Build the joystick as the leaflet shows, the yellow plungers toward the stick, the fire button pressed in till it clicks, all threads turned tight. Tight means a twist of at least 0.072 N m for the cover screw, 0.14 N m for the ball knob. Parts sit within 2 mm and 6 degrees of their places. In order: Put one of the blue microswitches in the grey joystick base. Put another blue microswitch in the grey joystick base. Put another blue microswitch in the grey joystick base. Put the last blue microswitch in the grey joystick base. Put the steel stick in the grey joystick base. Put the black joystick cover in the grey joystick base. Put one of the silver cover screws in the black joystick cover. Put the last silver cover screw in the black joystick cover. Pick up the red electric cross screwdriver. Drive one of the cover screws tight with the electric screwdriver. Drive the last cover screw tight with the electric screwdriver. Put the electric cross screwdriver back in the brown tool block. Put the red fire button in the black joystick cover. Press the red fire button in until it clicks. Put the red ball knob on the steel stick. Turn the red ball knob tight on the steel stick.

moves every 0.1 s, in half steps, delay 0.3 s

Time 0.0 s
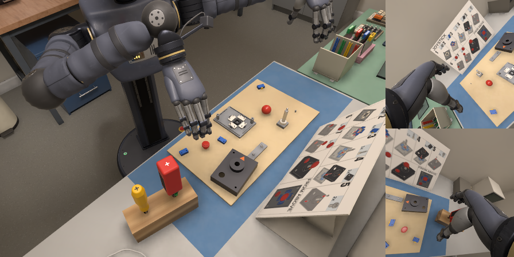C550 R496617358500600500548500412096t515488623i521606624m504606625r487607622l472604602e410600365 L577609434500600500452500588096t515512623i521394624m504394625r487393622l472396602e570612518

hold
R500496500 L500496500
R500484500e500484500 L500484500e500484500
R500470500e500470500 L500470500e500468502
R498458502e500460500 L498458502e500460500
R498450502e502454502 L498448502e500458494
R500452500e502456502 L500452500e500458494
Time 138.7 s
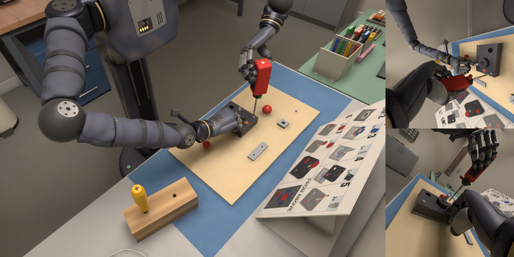C550 R526671396549581532568441544000t521544580i517551625m507543574r490540567l478539560e426604344 L543630407521569431597492521036t516480624i522429626m505429625r488430622l473432609e571597519

R440454459501528514500 L498486500t498473493i499512497m499507498r500502500l500501500
R426454450501534516500 L492478496t499474494i500511498l500501500
R423456448503534516500 L485472487500498500500t499475494
R425456448503534518500e395482517 L470474468500496500500t500476494r500503499e506482462
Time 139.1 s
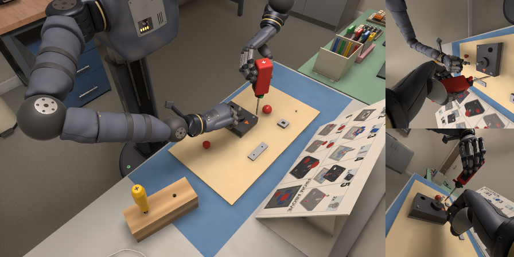C550 R520663391548583528575445537000t521544580i517548625m507543574r490540567l478539560e418599342 L543629407521569431597492521037t512482625i521430626m505430625r488430622l473431609e571597519

R426458448503534518500 L451484445500494500500i499511497e509480434
R429456446501534518500 L437490429500492500500e506484412
R429456446501534518500 L432490424498490500500e499480400
R426456448503534518500 L432488424498490500500t500477495r500502500l500501500
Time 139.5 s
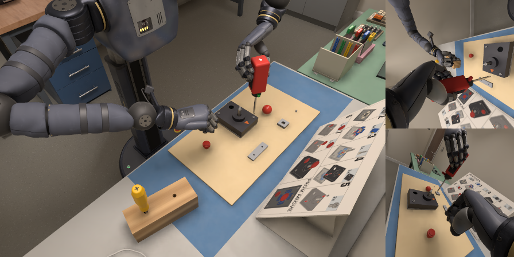C550 R503653379542589517589455514000t521544580i517547624m507543574r490540567l478539560e392598344 L538624401522570432597492523037t513481625i521430626m504430626r488430622l473430609e572595515

R426458450503534518500 L432488426498492500500
R428456448501534518500 L432488426498492500500
R428456448501534518500 L434490427498492500500
R429456446503534518500 L434490427498490500500
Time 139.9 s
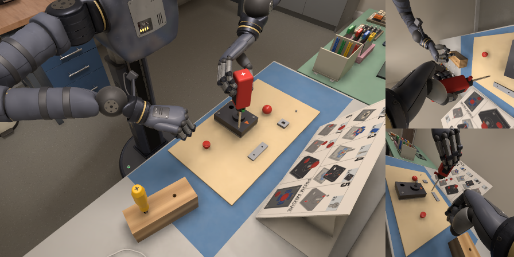C550 R487643366533594508594468488000t521544580i517547624m507543574r490540567l478539560e372592351 L524623384527570433595492530037t513481625i520430626m504430626r488430622l472431609e573591493

R429456446503534518500 L432488426498490500500
R427456446501534518500 L432488426498492500500t501477495r500503499l499502500e449486407
R429456444501534518500 L434488427498492500500e444484415
R431458444503534520500e483502517 L434490427498492500500
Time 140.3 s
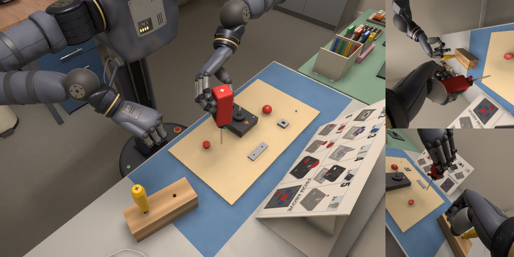C550 R470634354521598502591481463000t521544580i517547624m507543574r490540567l478539560e358591360 L509621367531569435593492536037t513481625i520430626m504430626r488430622l472431609e567589471

R431458446503532520500 L434490425498492500500t501477495l500502500
R440462453501528516500 L436488425498490500500r500502500
R456474466499522512500 L436490427500490500500
R475484481500514508500 L441494435498492500500
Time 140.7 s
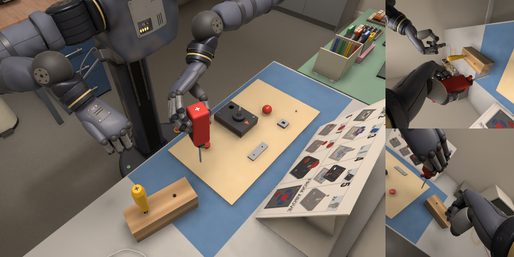C550 R454624341508600500580494440000t521544580i517547624m507543574r490540567l478539560e352592366 L495618350535569437590493542037t514481625i520429626m504430626r488430622l471432609e554585451

R490492494 L454508450498494500500
L474522469
L493528488t499477495l501502500
L502522500
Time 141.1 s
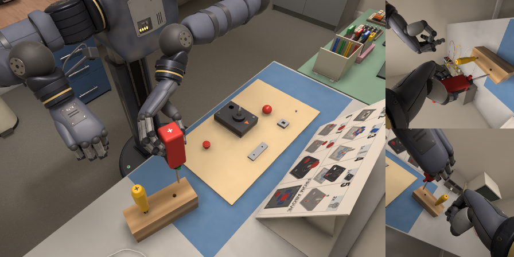C550 R445619334500600500570500429000t521544580i517547624m507543574r490540567l478539560e351591367 L481618334539569439587493548037t515481625i520429626m504430626r487430622l471432609e537584435

L502510502
hold
hold
R500500500
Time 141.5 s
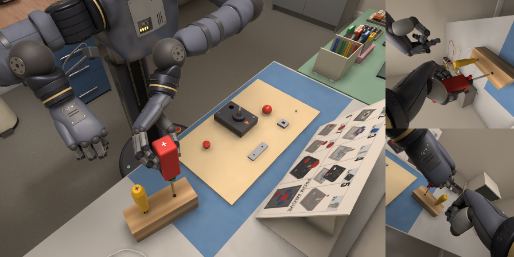C550 R445619335500600500571500429000t521544580i517547624m507543574r490540567l478539560e351591367 L479623331540569439587493549037t515481625i520429626m504430626r487431622l472433609e532588432

L500498504
L498502506498498500500
L498510504
L498518502500500498500
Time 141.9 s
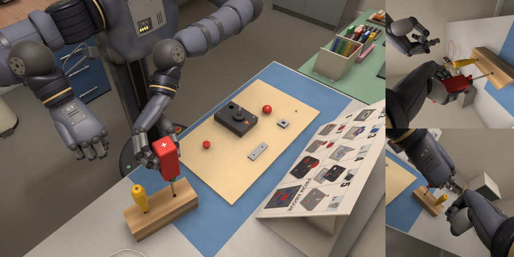C550 R445619334500600500571500429000t521544580i517547624m507543574r490540567l478539560e351591367 L479623331540569439587493549037t515481625i520429626m504430626r487431622l472433609e532588432

L498524502
L500530502
L500540502
L500550502
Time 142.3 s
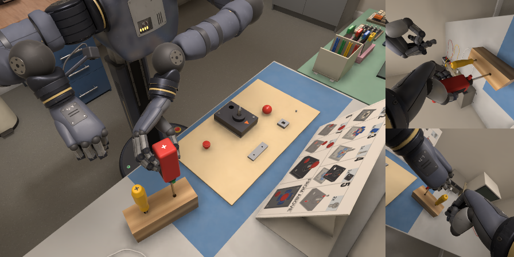C550 R445619335500600500571500429000t521544580i517547624m507543574r490540567l478539560e351591367 L479626332541568439587493549037t515481625i520429626m504430626r487431622l472433609e532589432

L500552502
L500544500e498522500
L500528500e498512500
L500510502e500502500
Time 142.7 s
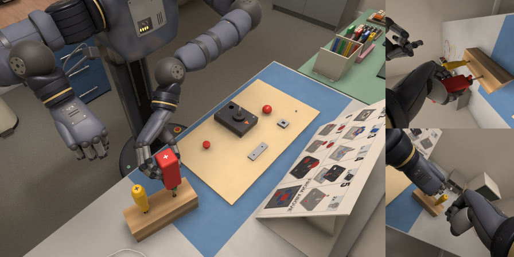C550 R445619335500600500571500429000t521544580i517547624m507543574r490540567l478539560e351591367 L479636332541568439587493549037t515481625i520429626m504430626r487431622l472433609e532595432

hold
Lt498478494r500502499
hold
hold
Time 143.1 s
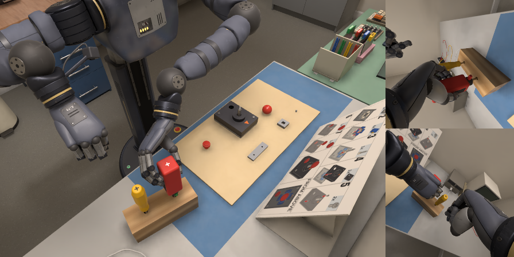C550 R445619334500600500571500429000t521544580i517547624m507543574r490540567l478539560e351591367 L479642332541568439587493550037t515481625i520429626m504430626r487431622l472433609e532598432

Lt498483497i500509498m501506498r500501500
L500498502500498500500t499494499i500503499m500502499l500501500
Lt500501500i500499500m500499500r500499500l500499500
Lt500502500i500498500m500498500r500498500l500497500
L500498502500498500500t500503500i500497500m500496500r500496500l500496500
Lt499504500i500496500m500495500r500495500l500495500
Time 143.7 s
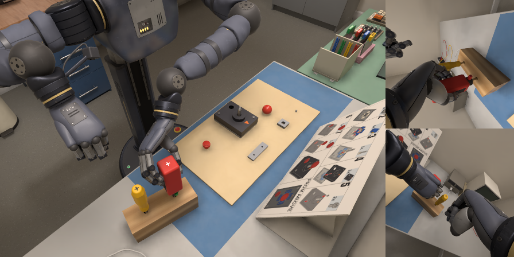C550 R445619334500600500571500429000t521544580i517547624m507543574r490540567l478539560e351591367 L479642332541568439587493550037t515482625i520429626m504430626r487431622l472433609e532598432

Lt499508500i500490500m500490500r500488500l500484500
L498500502500498500500t500505500
L494490510t500502500i500494500
L485476523
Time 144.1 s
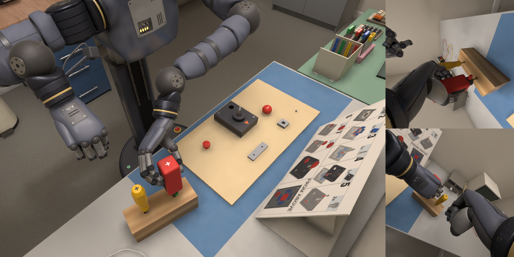C550 R445619335500600500571500429000t521544580i517547624m507543574r490540567l478539560e351591367 L479642332541568440586493551043t516485625i520426626m504427626r487428622l472430609e532598432

L478460537l501500500
L472448545t500499500
L470446547
L472450545
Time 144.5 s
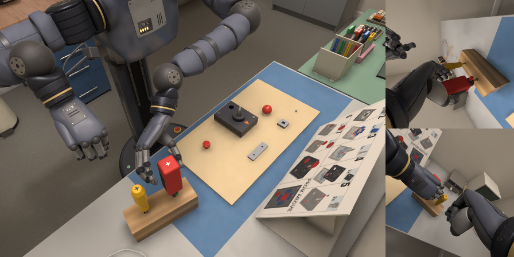C550 R445619334500600500571500429000t521544580i517547624m507543574r490540567l478539560e351591367 L477639334542568440585493552057t515490625i520417626m504418626r487417622l472415609e532597432

L478460535
L487472521
L496486510
hold
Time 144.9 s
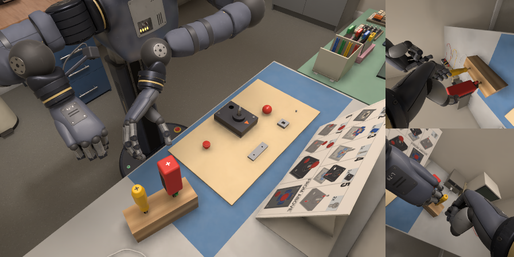C550 R445619335500600500571500429000t521544580i517547624m507543574r490540567l478539560e351591367 L471629343542568440585493552056t515489625i520417626m504418626r487417622l473415610e534591433

hold
hold
hold
Lt500502500i501497500m500498500r500501500
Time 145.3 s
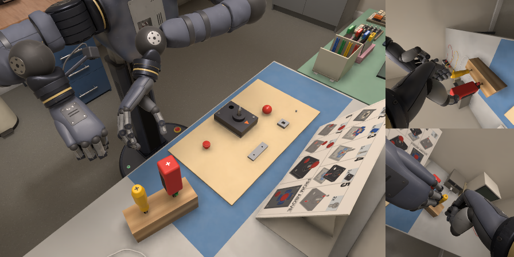C550 R445619335500600500571500429000t521544580i517547624m507543574r490540567l478539560e351591367 L468624347542568440585493552056t515489625i520417626m504418626r487417622l473415610e534589433

Lt500510501i502489501m500492501r500516495l500504500
Lt500518500i502485501m501484501r501533480l504530493
Lt500520498i502481498m502480500r502540457l506546472
Lt500514497m502484498r503527454l506538454
Lm501491499l502517461
Li501497499l500500479
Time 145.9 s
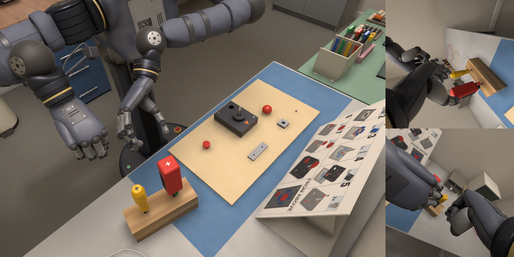C550 R445619335500600500571500429000t521544580i517547624m507543574r490540567l478539560e351591367 L469624347542568440585493552075t515498626i522407627m504410627r487434616l474424609e534589433

Lm500499500l500499495
Lr500499496l500499496
hold
hold
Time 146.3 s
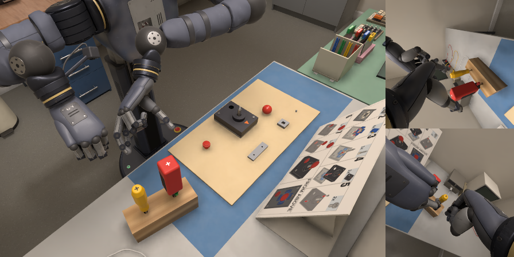C550 R445619335500600500571500429000t521544580i517547624m507543574r490540567l478539560e351591367 L469624347542568440585493552096t515512623i523396625m506394626r490461570l479462564e534589433

hold
L510508508506500504500t500492502i500504501m500503500
L521520519512500509500t500482502i500512501m500512500
L533534528517500511500i500512500m500512500
L540544536521500515500t500488500m500512500
L544548540523500517500t500490500i500508499m500512500e544520534
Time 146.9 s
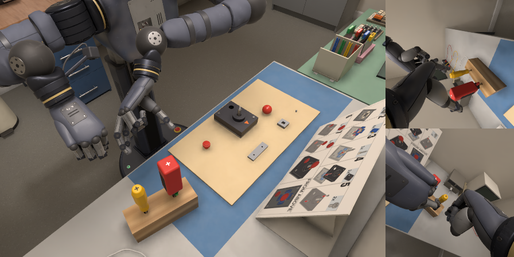C550 R445619335500600500571500429000t521544580i517547624m507543574r490540567l478539560e351591367 L469625348541570441585493552096t515511623i524396625m506394625r490460567l478461560e535590434

L546550540525500517500t500487500i500512500m500512500
L548550540525500517500t500488500i500513500m500512500
L548552540527500517500t500496500i500512500m500511500
L548552540527500517500t500498500i500505500m500505500
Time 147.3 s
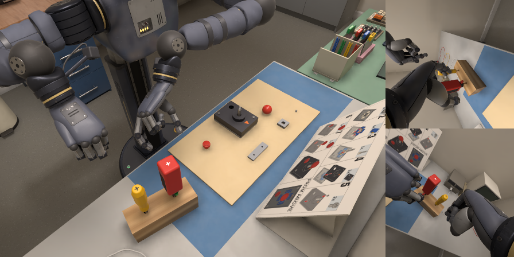C550 R445619335500600500571500429000t521544580i517547624m507543574r490540567l478539560e351591367 L476633354534580451586494551071t515494625i524408625m506408625r490460567l478461560e544594440

L548552540525500517500t500502500i500501500
L548552540525498517500t500495499i500501500m500501499r500500499l501500499
L548552540527498517500t500498500i500502500m500503500
L546552540527500517500t500494499i500503499m500503499
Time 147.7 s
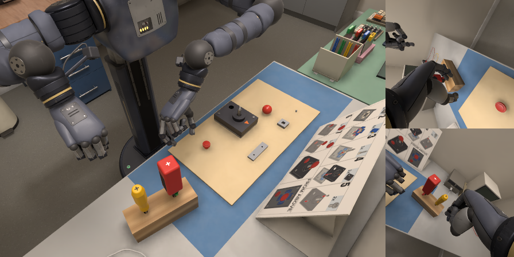C550 R445619335500600500571500429000t521544580i517547624m507543574r490540567l478539560e351591367 L487646366521593470587497550045t515483625i524424625m506423625r490460567l478461560e552601449

L544552538525500517500t500500501i500501500m500501500
L537552530519500513500t500501500
L525548519514500509500t500502500
L511538511e500512506
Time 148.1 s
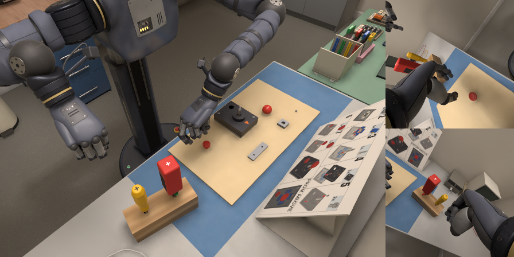C550 R445619335500600500571500429000t521544580i517547624m507543574r490540567l478539560e351591367 L497658376507599489587499550040t515480624i524426625m506425625r490460566l479461559e557609458

L502528502e498508502
L500516500
hold
hold
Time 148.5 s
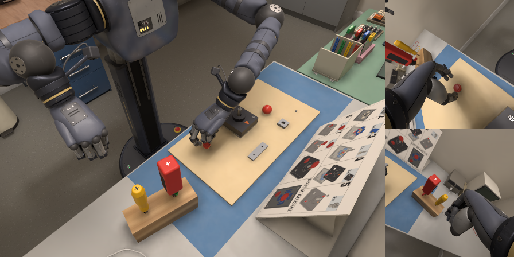C550 R445619335500600500571500429000t521544580i517547624m507543574r490540567l478539560e351591367 L502669381499600500587501550040t515481624i524426625m506425625r490460566l479461559e558615462

hold
L502510500
L504522498
L502526500
L500522500
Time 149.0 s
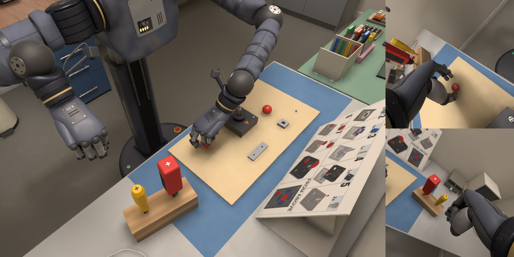C550 R445619335500600500571500429000t521544580i517547624m507543574r490540567l478539560e351591367 L502671381500600500587500550040t515481624i524426625m506425625r490460566l479461559e557616462

L500512500
hold
hold
Lt500496500i500504500m500503500
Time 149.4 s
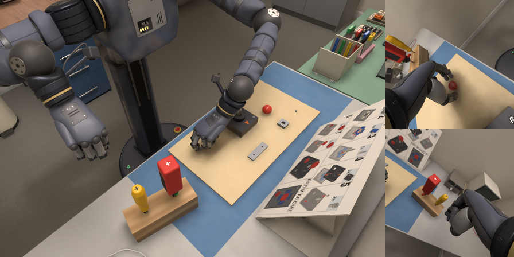C550 R445619335500600500571500429000t521544580i517547624m507543574r490540567l478539560e351591367 L503676381500600500587500550040t515481624i524426625m506425625r490460566l479461559e556619462

Lt500495500i500505500m500504500
Li500505500
Lt500496500i500505500m500504500
Lt500496500i500505500m500504500
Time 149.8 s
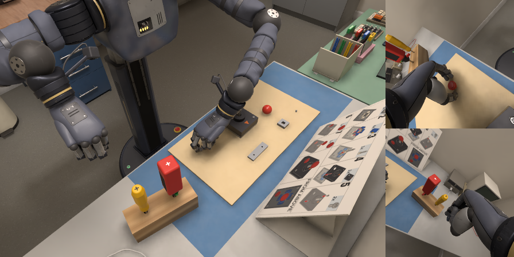C550 R445619335500600500571500429000t521544580i517547624m507543574r490540567l478539560e351591367 L503676381500600500587500550037t515479624i524427625m506427625r490460566l479461559e556619462

Li500505500m500504500
Lt500496500i500505500m500504500
Lt500496500i500505500m500504500
Lt500496500i500505500m500504500
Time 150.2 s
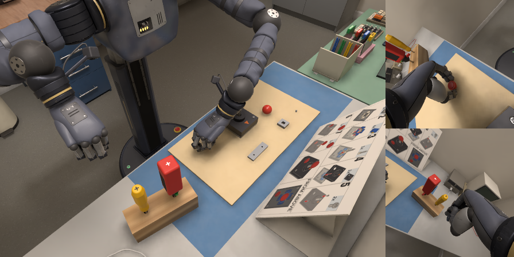C550 R445619335500600500571500429000t521544580i517547624m507543574r490540567l478539560e351591367 L503676381500600500587500550028t515475624i524433625m506431625r490460566l479461559e556619462

Lt500501500i500500499m500504501
Li500499500m500504501
Lt500494498i499504499m500501499
Lt501487497i499507499m500502498r500500497l500500498
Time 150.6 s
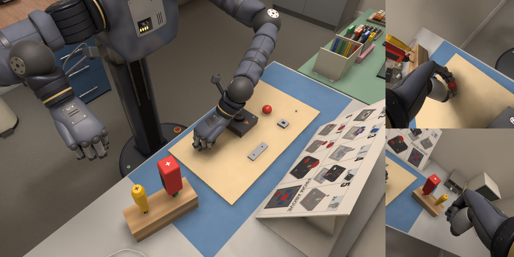C550 R445619335500600500571500429000t521544580i517547624m507543574r490540567l478539560e351591367 L503676381500600500587500550020t515472625i524437626m506436625r490460566l479461559e556619462

Lt501489498i499506499m500501498
L502498502t501490498m500503499r500500497l500500497
L502478504t501490498i499506498m500504498r500500497
L505456510i499507498r500500497l501499498
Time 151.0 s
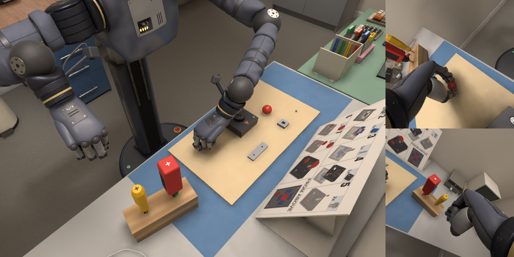C550 R445619335500600500571500429000t521544580i517547624m507543574r490540567l478539560e351591367 L503676381500600500587500550019t515471624i524438626m506436625r490460564l479461558e556619462

L522452533r500500497l501499498
L539460560i499506498r500500497l500499498e541472558
L550470579
L554480585t502488497i499507498r500499497l500500498
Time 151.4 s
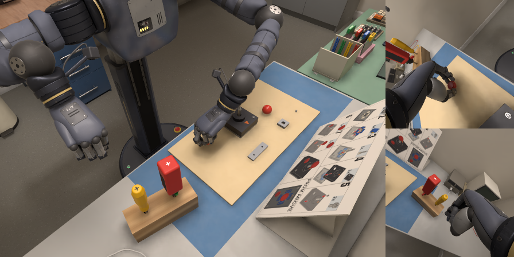C550 R445619334500600500571500429000t521544580i517547624m507543574r490540567l478539560e351591367 L504670383500600499587500550019t515471624i524438626m506437625r490460561l479460555e558617463

L554488587t502487496m500505498
L554488587t502485496i498508498l500499498
L552492583r499499499e519484591
L546498572t502486496i498509497m500506498e512484579
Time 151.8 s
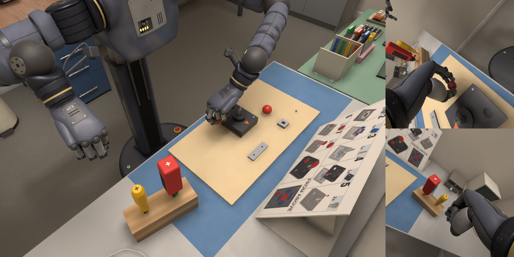C550 R445619335500600500571500429000t521544580i517547624m507543574r490540567l478539560e351591367 L515664400500600499587500550018t515471624i524438626m506437625r491459558l479459553e567613480

L530514546r499499499
L511528517
L504524502
hold
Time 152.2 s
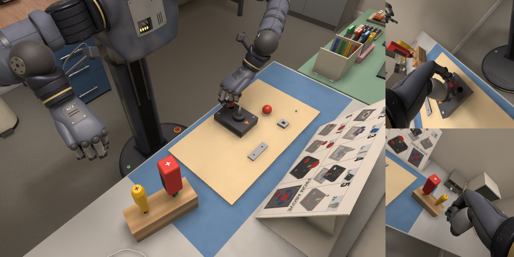C550 R445619335500600500571500429000t521544580i517547624m507543574r490540567l478539560e351591367 L526663417500600499587500550018t515470624i524438626m506437625r490458556l478458552e571610501

hold
hold
L498500502502500500500
L498502500
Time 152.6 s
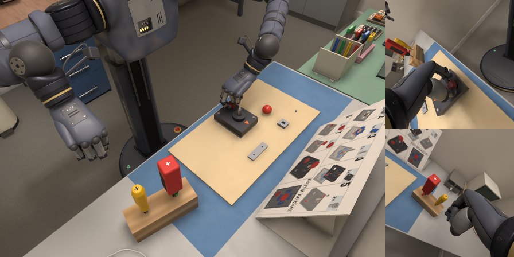C550 R445619334500600500571500429000t521544580i517547624m507543574r490540567l478539560e351591367 L526667418500600500587500550018t515470624i524438626m506437625r490458556l478458552e571611503

L500510500
L500516500
hold
L500504500
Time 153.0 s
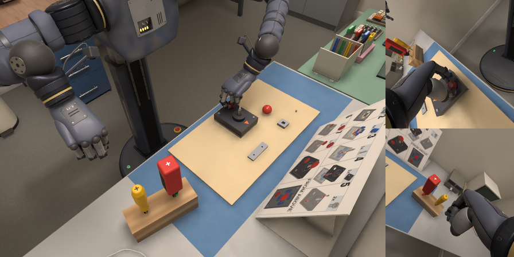C550 R445619335500600500571500429000t521544580i517547624m507543574r490540567l478539560e351591367 L526668418500600500587500550018t515470624i524438626m506437625r490458556l478458552e571611503

hold
hold
Lt502489497i499506498m500504498r500499500
Lt500496499i500502499m500501499
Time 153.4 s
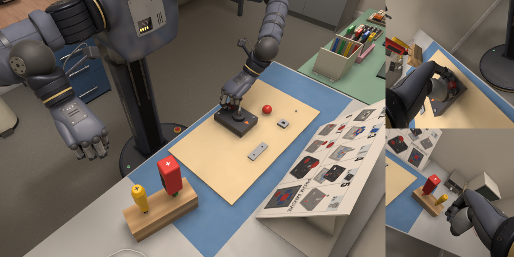C550 R445619335500600500571500429000t521544580i517547624m507543574r490540567l478539560e351591367 L526670419500600501587500550018t515471624i524438626m506437625r490458556l478458552e570612503

L500500500500498500500t500501500i500499500m500499500r500501500
L500498500t500502500i500498500m500498500r500501500
L500492500t500503500i500497500m500497500
L500484500t500504500i500496500m500496500
